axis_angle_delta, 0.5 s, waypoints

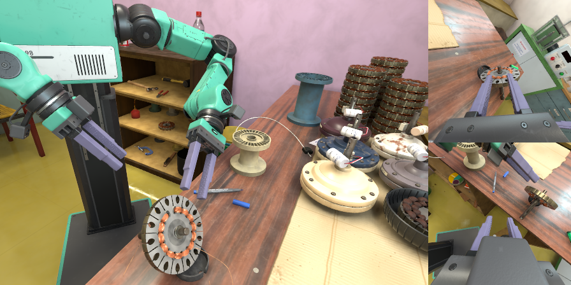R 385 90 134, 15 61 -78, 97 -24 0, 34. L 505 218 116, 75 -47 -46, -2 -72 69, 34. Camera 840 109 402, -81 35 -47, 37 93 5

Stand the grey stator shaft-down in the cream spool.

left position: 6.1 -3.6 -3.7; rotation: -0.65 -0.51 -0.56 6.9
